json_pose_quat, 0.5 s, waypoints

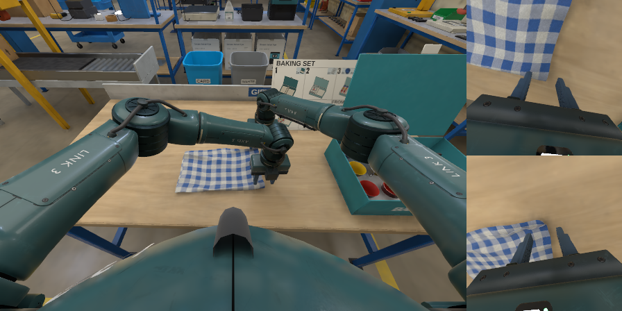R 601 -102 46, 0 5 -100, 4 -100 -5, 48. L 437 -105 43, 5 3 -100, 6 -100 -3, 49. Base. Head 0 49. Camera 107 0 551, 66 0 -75, 0 -100 0
{"right": {"position": [0.601, -0.102, 0.046], "rotation": [0.025, -1.000, -0.018, -0.001], "gripper": 0.048}, "left": {"position": [0.437, -0.105, 0.043], "rotation": [0.016, -0.999, -0.031, -0.028], "gripper": 0.049}, "base": [0.000, 0.000, 0.000], "head": [0.000, 0.851]}

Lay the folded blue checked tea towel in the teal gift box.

{"right": {"position": [0.601, -0.101, 0.017], "rotation": [0.026, -0.999, -0.020, -0.001]}, "left": {"position": [0.438, -0.106, 0.016], "rotation": [0.018, -0.999, -0.029, -0.028]}, "head": [0.003, 0.851]}
